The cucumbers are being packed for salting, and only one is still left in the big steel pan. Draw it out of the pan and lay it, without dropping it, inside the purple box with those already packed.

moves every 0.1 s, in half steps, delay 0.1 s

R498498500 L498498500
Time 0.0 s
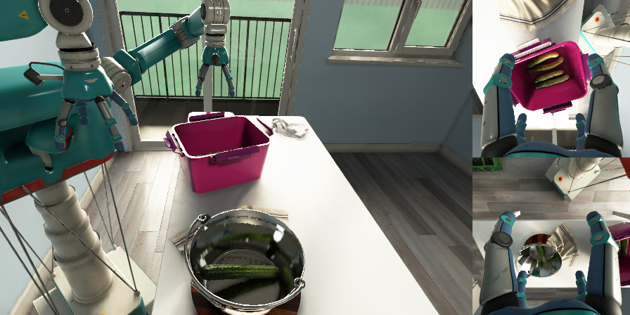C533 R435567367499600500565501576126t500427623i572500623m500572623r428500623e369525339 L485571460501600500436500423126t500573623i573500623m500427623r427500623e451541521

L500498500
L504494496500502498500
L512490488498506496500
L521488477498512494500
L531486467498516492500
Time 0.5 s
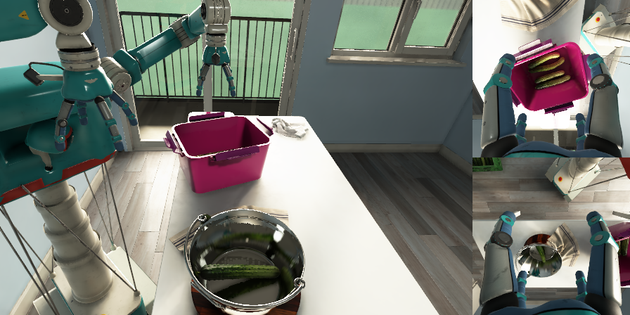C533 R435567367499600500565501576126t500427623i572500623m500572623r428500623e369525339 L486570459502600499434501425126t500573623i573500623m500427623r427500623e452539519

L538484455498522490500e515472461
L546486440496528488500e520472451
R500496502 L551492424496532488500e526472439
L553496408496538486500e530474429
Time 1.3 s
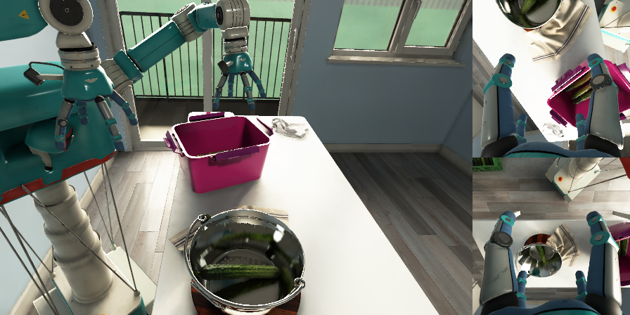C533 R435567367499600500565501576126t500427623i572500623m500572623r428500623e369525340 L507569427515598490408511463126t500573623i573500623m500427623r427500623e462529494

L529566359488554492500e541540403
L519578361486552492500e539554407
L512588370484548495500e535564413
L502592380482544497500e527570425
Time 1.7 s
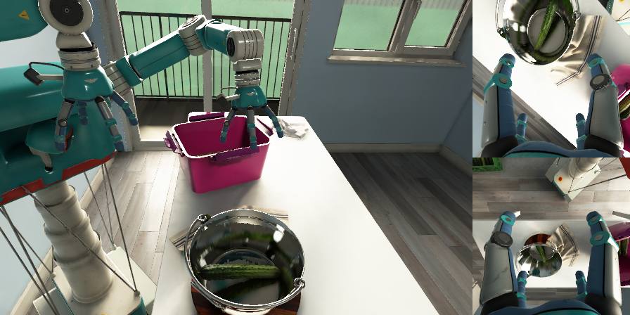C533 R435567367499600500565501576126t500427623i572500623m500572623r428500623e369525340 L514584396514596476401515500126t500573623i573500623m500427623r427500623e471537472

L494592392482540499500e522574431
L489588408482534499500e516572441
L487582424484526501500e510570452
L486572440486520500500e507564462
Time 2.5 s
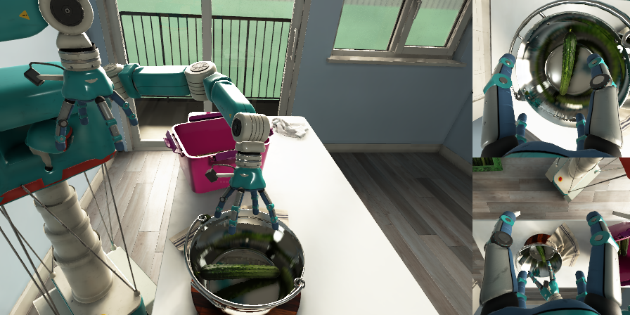C533 R435567367499600500565501576126t500427623i572500623m500572623r428500623e369525340 L510617361500589454410519538126t500573623i573500623m500427623r427500623e476563450

R498498502
hold
hold
hold
hold
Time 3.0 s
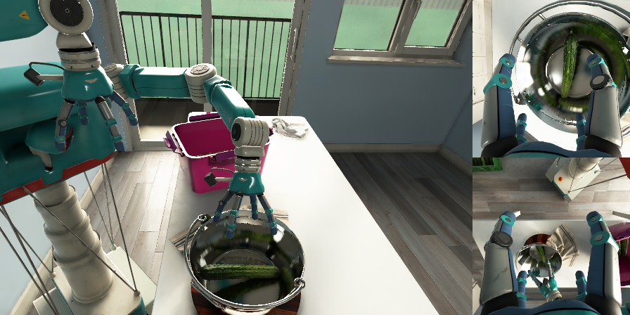C533 R435567367499600500565501576126t500427623i572500623m500572623r428500623e370525339 L510618361499588453410520538126t500573623i573500623m500427623r427500623e476565450

L498494502
L498492502
hold
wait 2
L498514502t500493500i493500500m500507500r507500500
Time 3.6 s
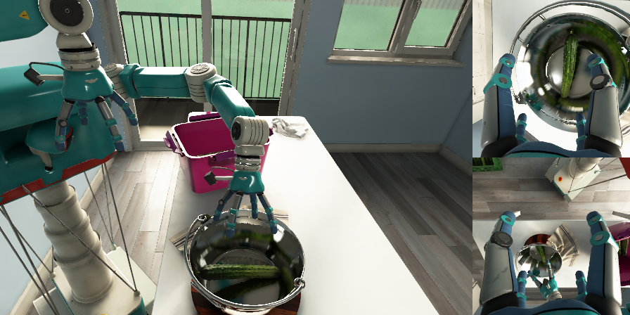C533 R435567367499600500565501576126t500427623i572500623m500572623r428500623e369525339 L510618361499588453410520538126t500573623i573500623m500427623r427500623e476564450

L498536502t500488500i488500500m500512500r512500500
L498558500t500488500i488500500m500512500r512500500
L500570500t500491500i489500500m500511500r511500500
L500578500t500494500i489500500m500511500r511500500
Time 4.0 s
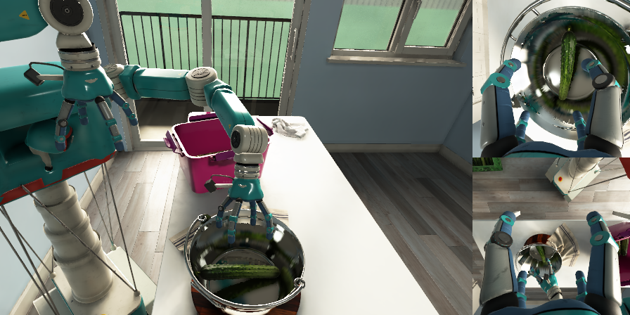C533 R435567367499600500565501576126t500427623i572500623m500572623r428500623e369525339 L510625361499588453410520538111t500562623i562500624m500438624r438500624e476568449

L502580500t500495500i489500500m500511500r511500500
L500578498t500495500i489500500m500511500r511500500
L500572498t500494500i490500500m500510500r510500500
L500564494t500493500i496500500m500504500r504500500
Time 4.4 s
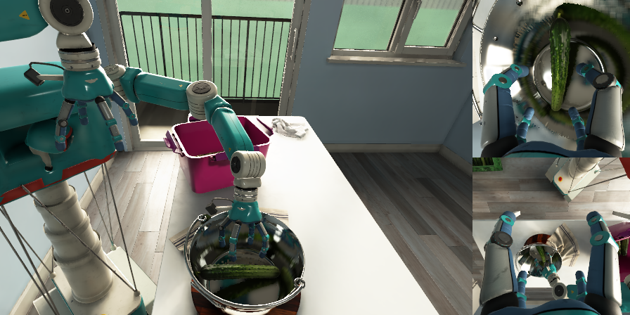C533 R435567367499600500565501576126t500427623i572500623m500572623r428500623e369525339 L510643360499588453410520538092t500555624i550500623m500450623r450500623e476578447

L500554490t500492500i496500500m500504500r504500500
L500542486t500501500
L498532486t500499500i491500499m500509499r509500499
L498524488i497500500m500503500r503500500
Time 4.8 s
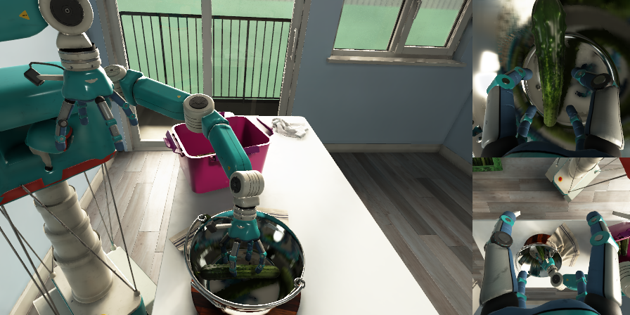C533 R435567367499600500565501576126t500427623i572500623m500572623r428500623e369525339 L511655358499588453410520538079t500548624i545500623m500455623r455500623e473587442

L500516490t500490500i490500500m500510500r510500500
Lt500488500i488500500m500512500r512500500
L498500500t500489500i488500500m500512500r512500500
Lt500488500i488500500m500512500r513500500
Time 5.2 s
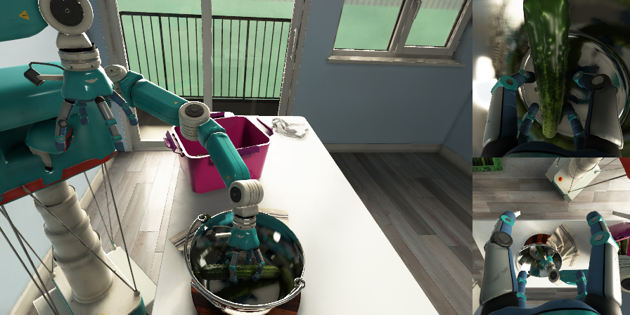C533 R435567367499600500565501576126t500427623i572500623m500572623r428500623e369525339 L511660356499588453410520538065t500542624i536500623m500464623r464500623e471591437

Lt500487500i488500500m500512500r512500500
Lt500487500i499500500m500500499r500500499
Lt500494499i497500498m500504498r505500498
Lt500497497i490500495m500512495r512500495
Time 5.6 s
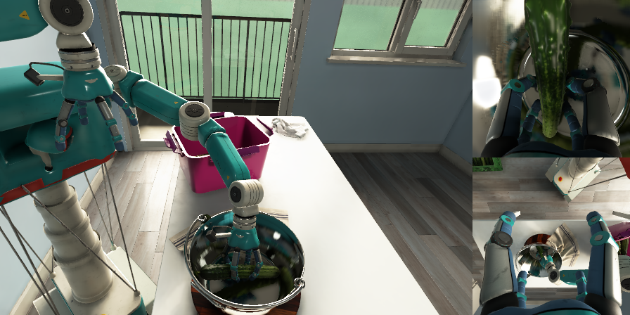C533 R435567367499600500565501576126t500427623i572500623m500572623r428500623e369525339 L511660356500588453410520538045t500529624i527500624m500471625r470500625e471590438

Lt500493496i483500493m500519493r519500493
Lt500490496i481500493m500521493r521500492
Lm500519493
Li485499494
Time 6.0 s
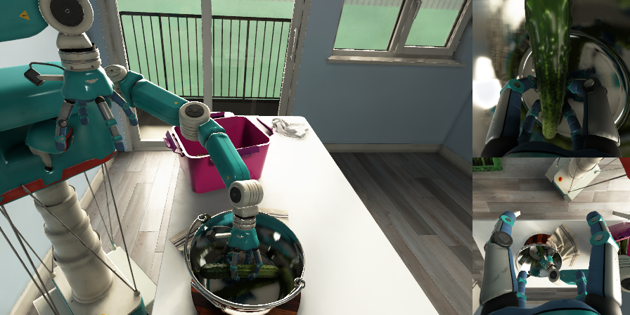C533 R435567367499600500565501576126t500427623i572500623m500572623r428500623e370525339 L511660356499588453410520538041t500528622i525500622m500473623r472500623e471591438

Lt500492497r519499493
Lr519499493
Lr519499493
hold
L500494500
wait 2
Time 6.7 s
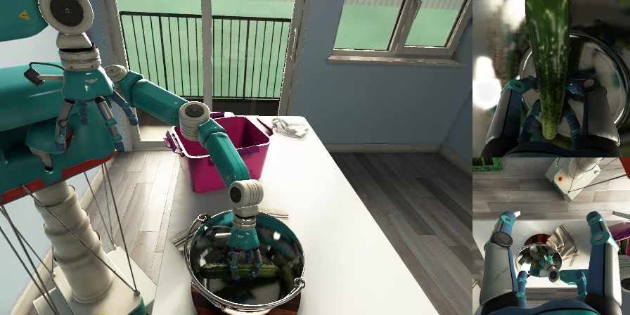C533 R435567367499600500565501576126t500427623i572500623m500572623r428500623e369525339 L511660356499588453410520538040t500527622i524500622m500474623r473500623e471591437

hold
L498482502
L498464504
L498442508
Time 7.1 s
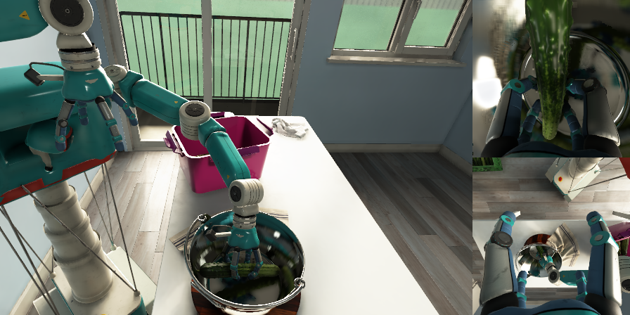C533 R435567367499600500565501576126t500427623i572500623m500572623r428500623e369525339 L511658356499588453410520538040t500527622i524500622m500474623r473500623e471590438

L498424508i485499494m499517493r519499493
L498406510i485499494m499517493r519499493
L498392512i485499494m499517493r519499493
L498384514i485499495m499517494r519499493e511428528
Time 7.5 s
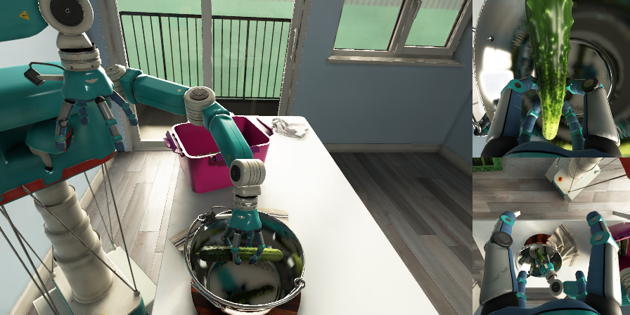C533 R435567367499600500565501576126t500427623i572500623m500572623r428500623e369525339 L511641358500588453410520538040t500527622i524500622m500474623r473500623e475580443

L497386516i485499494m499517494r518499493
L495392534502498500500i485498494m499517494r518498493
L492402556506498498500i485498494m499517493r518498493
L489422580510498498500i485498494m499517493r518498493
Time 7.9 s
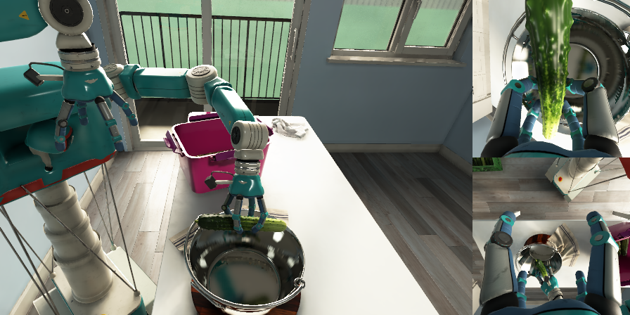C533 R435567367499600500565501576126t500427623i572500623m500572623r428500623e369525339 L510618363500589454409520538040t500527622i524500622m500474623r473500623e477566451

L483442595512498498500i485498494m499517493r518498493
L482462605514496498500i485498494m499517493r518498493
L482474611518496497500i485498494m499517493r518498493
L482484613518496497500i485498494m499517493r518498493
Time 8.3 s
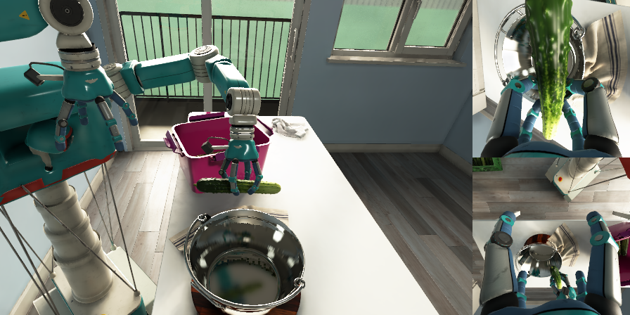C533 R435567367499600500565501576126t500427623i572500623m500572623r428500623e370525339 L507608384503593462409519537040t500527622i524500622m500474623r473500623e477555468

L482490611518496497500i485498494m499517493r519498493e483472581
L482494611518496497500i485498494m499517493r519498493
L480494611518496497500i485498494m499517493r519498493
L482494611518496497500i485498494m498517493r518498493
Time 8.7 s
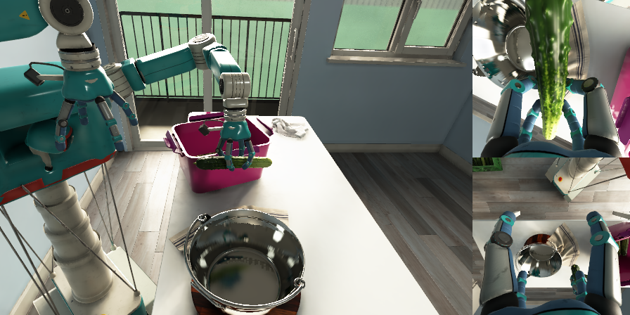C533 R435567367499600500565501576126t500427623i572500623m500572623r428500623e370525339 L504607408507597475408516536040t500527622i524500622m500474623r473500623e474549486

L482496611518496497500i485498494m498517493r518498493
L482496611518496497500i485498494m498517493r519498493
L480496611516496497500i485498494m498517493r519498493
L480496611516496495500i485498494m498517493r519498493
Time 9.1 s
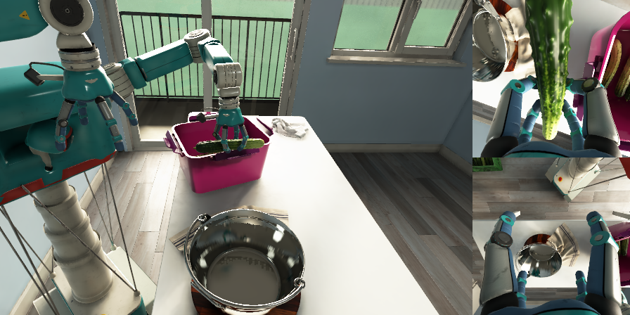C533 R435567367499600500565501576126t500427623i572500623m500572623r428500623e370525339 L500607432509599488407513535040t500527622i524500622m500474623r473500623e467548503

L482500611518496497500i485498494m498517493r519498493
L482504611518496497500i485498494m498517493r519498492
L482510609518496497500i485498494m498517493r519498492
L481520603514496498500i485498494m498517493r519498492
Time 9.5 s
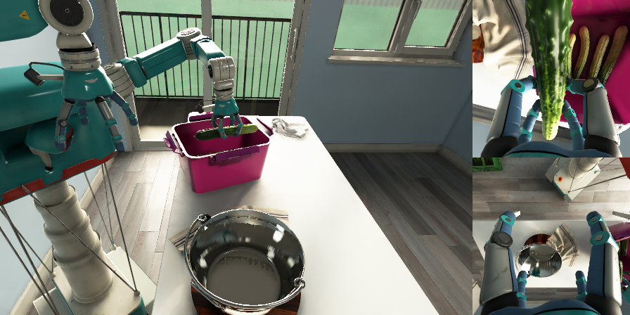C533 R435567367499600500565501576126t500427623i572500623m500572623r428500623e370525339 L496608456512599500407512534040t500527622i524500623m500474623r473500623e458549519

L485528591510498498500i485498494m498517493r518498493
L488538564i485498494m498518493r518498493
L493540536i485498494m498518493r518498493
L497526516i485498494m498518493r518498493
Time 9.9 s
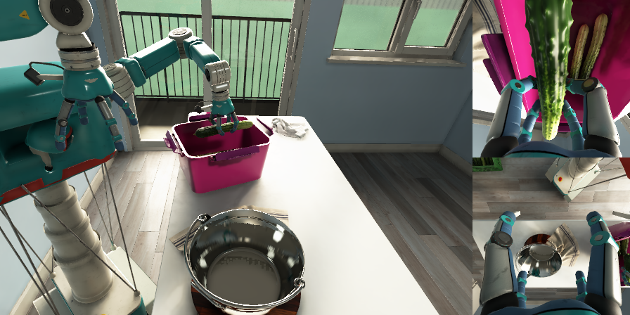C533 R435567368499600500565501576126t500427623i572500623m500572623r428500623e370525339 L494616473514599506406511534040t500527622i524500623m500474623r473500623e447551529

Li485498494m498518493r518498493
Li485498494m498518493r518498493
Li485498494m498518493r518498493
Li485497494m498518493r518498493
Li485497494m498518493r518497493
Li485497494m498518493r518497493
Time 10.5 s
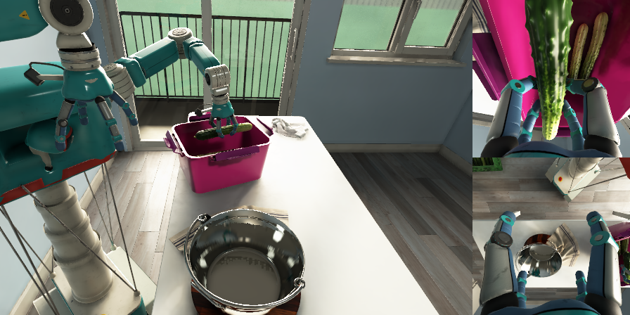C533 R435567367499600500565501576126t500427623i572500623m500572623r428500623e370525339 L493618474513599506406511534040t500527622i524500623m500474623r473500623e446551530

L500498500i486497494m498518493r518497493
Li486497494m498518493r518497493
L498498500i486497494m498518493r518497493
Li486497495m498518493r518497493
Li486497495m498518493r518497493
L500508502i486497495m498518493r518497493
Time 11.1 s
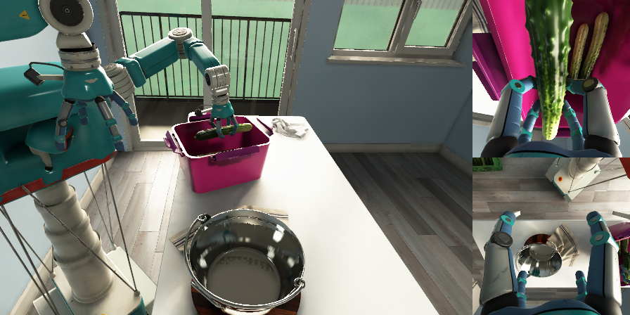C533 R435567367499600500565501576126t500427623i572500623m500572623r428500623e370525339 L494618474514599506406511534040t500527622i524500623m500474623r473500623e447551530

L504528502i485497494m498518493r518497493
L506552504498500500500i485497494m498518493r518497493
L508574504496500498500i485497494m498518493r518497493
L506588504494500498500i486497494m498518493r518497493
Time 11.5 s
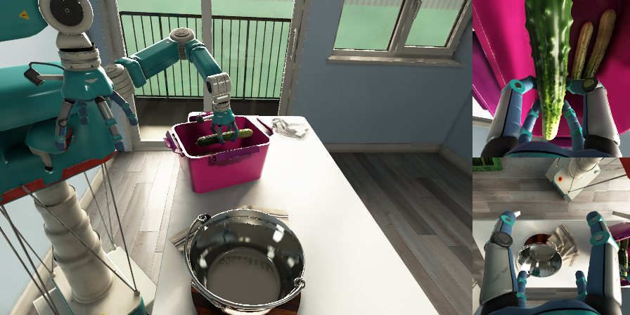C533 R435567367499600500565501576126t500427623i572500623m500572623r428500623e370525339 L495627474513599505406511533040t500527622i524500623m500474623r473500623e448552529

L502594504494502498500t500493498i486497494m498518493r518497493
L498590502494502496500i486497494m498518493r519497493
L498580500494500496500i486497494m498518493r518497493
L498568502496500498500i486497494m498518493r518497493
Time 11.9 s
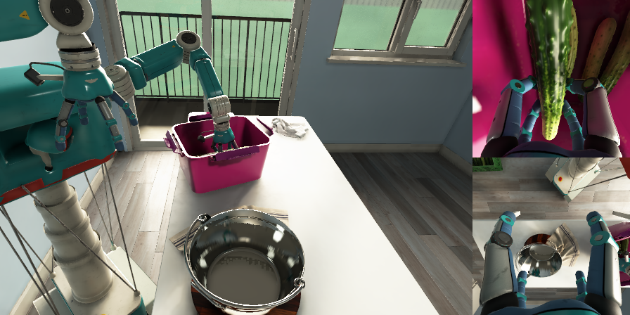C533 R435567367499600500565501576126t500427623i572500623m500572623r428500623e369525339 L495647475515599501407514534040t500527622i524500623m500474623r473500623e453554525

L498556502i486497494m498518493r518497493e525510477
L498542500i486497494m498518492r518497493
L500526498i486497494m498518492r518497493
L496516502i486497495m498518493r518497493
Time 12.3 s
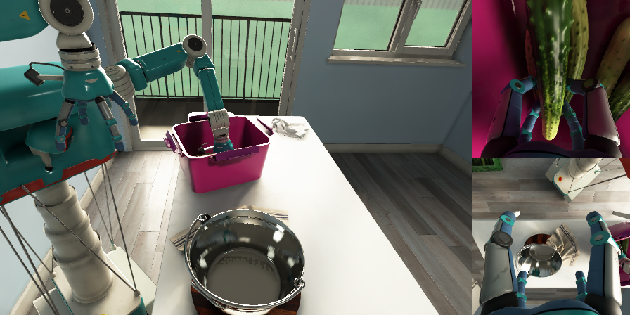C533 R435567367499600500565501576126t500427623i572500623m500572623r428500623e369525339 L496659474516599500407515534040t500527622i524500622m500474623r473500623e459557521

L498504502i486497494m498517493r518497493
Li486497494m498517493r518497493
Li486497494m498517493r518497493
Li486497494m498517493r518497493
L500496500i486497494m498517493r518497493
L500500500i486497494m498517493r518497493
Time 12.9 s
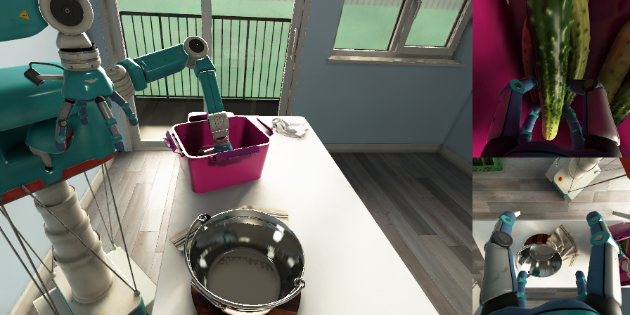C533 R435567367499600500565501576126t500427623i572500623m500572623r428500623e369525340 L495661475516599500407515534040t500527622i524500622m500474623r473500623e460558520

L500502500498500500500i486497494m498517493r518497493
L500502502i486497494m498517493r518497493
L500502502i486497494m498517493r518497493
L498502500i486497494m498517493r518497493
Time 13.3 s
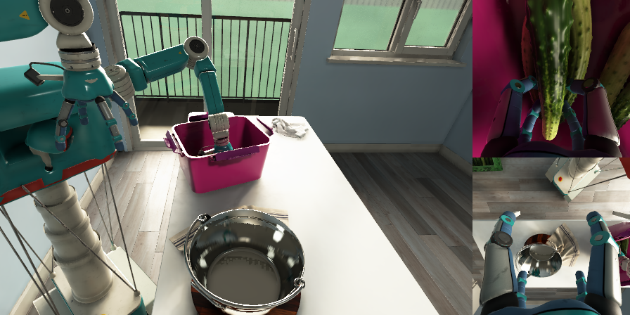C533 R435567367499600500565501576126t500427623i572500623m500572623r428500623e369525340 L496662475516599499407515534040t500527622i524500622m500474623r473500623e460558519

L498502500i486497494m498517493r518497493
L498502500i486497494m497517493r518497493
L500502500i486497494m497517493r518497493
L500504500i487497495m497518493r518497493
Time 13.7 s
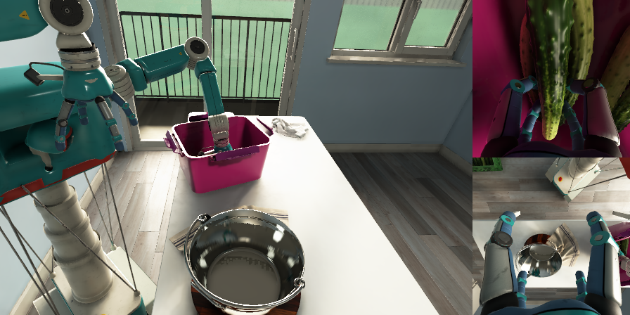C533 R435567367499600500565501576126t500427623i572500623m500572623r428500623e369525340 L496663475516599499407515534040t500527622i524500622m500474623r473500623e461558519

L498496500i487497495m497517493r518497493
L498494502i487497495m497516494r518497493
Li487497495m497517493r518497493
Li487497495m497517493r518497493
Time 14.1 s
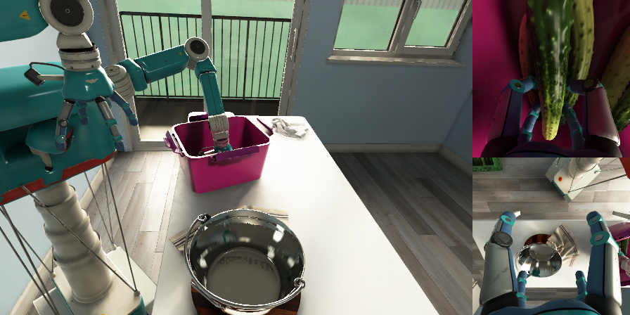C533 R435567367499600500565501576126t500427623i572500623m500572623r428500623e370525339 L496663475516599499407515534040t500527622i524500622m500474623r473500623e460558519

Li487497495m497517493r518497493
Li487497495m497517493r518497493
Lt500496499i493498498m499509497r509498497
Lt500499500i499500500m500501500r501500500
L500494500t500502500i501500500m500499500r499500500
L500492500t500503500i503500500m500498500r498500500
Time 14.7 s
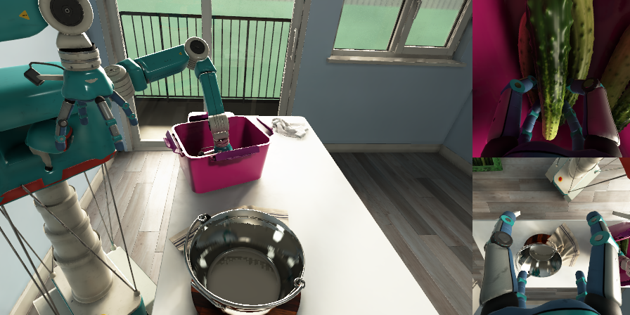C533 R435567367499600500565501576126t500427623i572500623m500572623r428500623e369525340 L496663475516599499407515534041t500528622i525500623m500473623r472500623e460558519

L500486500t500503500m500498500r498500500
L498478500
L498462500i501500499m500499499r499500499
L498444500i501500499m500499499
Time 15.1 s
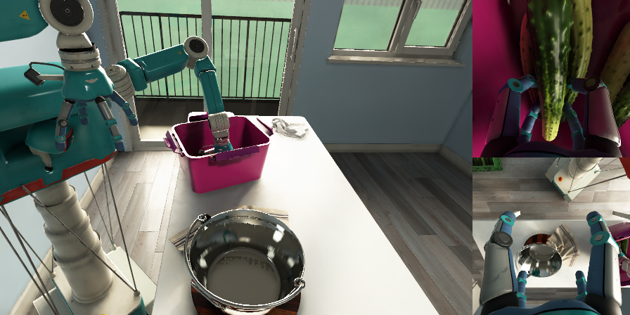C533 R435567367499600500565501576126t500427623i572500623m500572623r428500623e369525340 L496661475516599499407515534047t500531623i528500623m500470623r470500624e459558520

L498424500t500509499i511500499m500490499r491500499
L498408500t500515500i518500500m500484500r485500500
L498396500t500512500i515500500m500489500r488500500
L500392502t500513500i514500500m500487500r487500500
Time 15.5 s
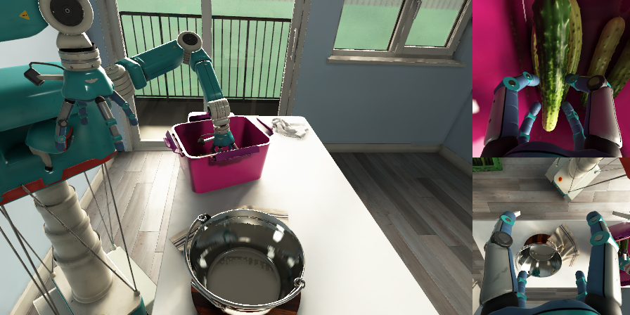C533 R435567367499600500565501576126t500427623i572500623m500572623r428500623e370525340 L496646474516599499407515534062t500538622i536500622m500464623r463500623e453554526

L500394502t500506500i506500500m500494500r494500500
L500396500t500512500i511500500m500487500r488500500
L498402500t500506500i506500500m500493500r493500500
L500416500t500512500i513500500m500487500r487500500
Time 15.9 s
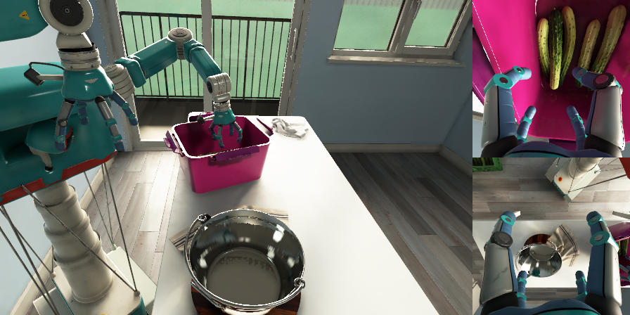C533 R435567367499600500565501576126t500427623i572500623m500572623r428500623e370525340 L496623474516599499407515533085t500550623i548500623m500452623r452500623e445552531

L500442502t500517500i518500500m500482500r482500500
L500472500t500516501i517500501m500483501r482500500
Lt500512500i514500500m500487500r487500500
Lt500504500
